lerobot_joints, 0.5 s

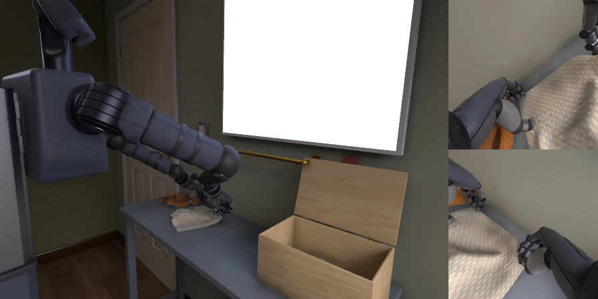R joints 62 27 -97 78 28 -46 86, 617 -98 38, 3 14 -99, 100 -5 2, 0, tips 16 44 121, 21 59 124, 5 58 124, -13 56 122, -27 57 109. L joints 65 17 -103 58 38 -33 63, 667 83 18, 5 -1 -100, -97 22 -5, 54, tips 15 -12 124, 21 -81 125, 4 -81 126, -12 -81 121, -28 -83 109. Torso joints 801. Camera -224 -815 506, 77 62 -15, 63 -77 1
{"right_j1.pos": 62.0, "right_j2.pos": 27.3, "right_j3.pos": -96.7, "right_j4.pos": 77.6, "right_j5.pos": 27.7, "right_j6.pos": -46.4, "right_j7.pos": 85.6, "right_grip.pos": 0, "right_thumb_x.pos": 15.8, "right_thumb_y.pos": 44.1, "right_thumb_z.pos": 120.8, "right_index_x.pos": 21.5, "right_index_y.pos": 58.9, "right_index_z.pos": 124.5, "right_middle_x.pos": 4.6, "right_middle_y.pos": 57.7, "right_middle_z.pos": 124.0, "right_ring_x.pos": -12.5, "right_ring_y.pos": 55.8, "right_ring_z.pos": 121.8, "right_little_x.pos": -27.1, "right_little_y.pos": 57.3, "right_little_z.pos": 109.4, "left_j1.pos": 65.0, "left_j2.pos": 17.4, "left_j3.pos": -102.6, "left_j4.pos": 58.1, "left_j5.pos": 37.9, "left_j6.pos": -32.9, "left_j7.pos": 62.7, "left_grip.pos": 56, "left_thumb_x.pos": 15.0, "left_thumb_y.pos": -12.3, "left_thumb_z.pos": 124.5, "left_index_x.pos": 21.3, "left_index_y.pos": -80.9, "left_index_z.pos": 125.3, "left_middle_x.pos": 3.8, "left_middle_y.pos": -80.9, "left_middle_z.pos": 125.5, "left_ring_x.pos": -12.4, "left_ring_y.pos": -81.4, "left_ring_z.pos": 121.4, "left_little_x.pos": -27.8, "left_little_y.pos": -83.5, "left_little_z.pos": 108.9, "t1.pos": 800.9}

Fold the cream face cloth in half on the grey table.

{"right_j1.pos": 62.0, "right_j2.pos": 27.2, "right_j3.pos": -96.7, "right_j4.pos": 77.4, "right_j5.pos": 27.7, "right_j6.pos": -46.4, "right_j7.pos": 85.5, "right_grip.pos": 0, "right_thumb_x.pos": 16.6, "right_thumb_y.pos": 53.2, "right_thumb_z.pos": 116.9, "right_index_x.pos": 20.8, "right_index_y.pos": 50.4, "right_index_z.pos": 121.5, "right_middle_x.pos": 4.7, "right_middle_y.pos": 55.9, "right_middle_z.pos": 123.2, "right_ring_x.pos": -12.5, "right_ring_y.pos": 55.9, "right_ring_z.pos": 121.8, "right_little_x.pos": -27.0, "right_little_y.pos": 57.2, "right_little_z.pos": 109.4, "left_j1.pos": 64.7, "left_j2.pos": 16.9, "left_j3.pos": -102.6, "left_j4.pos": 57.0, "left_j5.pos": 38.2, "left_j6.pos": -32.3, "left_j7.pos": 62.3, "left_grip.pos": 56, "left_thumb_x.pos": 15.2, "left_thumb_y.pos": -12.9, "left_thumb_z.pos": 124.5, "left_index_x.pos": 21.3, "left_index_y.pos": -81.1, "left_index_z.pos": 125.3, "left_middle_x.pos": 3.9, "left_middle_y.pos": -81.0, "left_middle_z.pos": 125.5, "left_ring_x.pos": -12.4, "left_ring_y.pos": -78.4, "left_ring_z.pos": 121.4, "left_little_x.pos": -27.8, "left_little_y.pos": -80.5, "left_little_z.pos": 108.9, "t1.pos": 800.8}
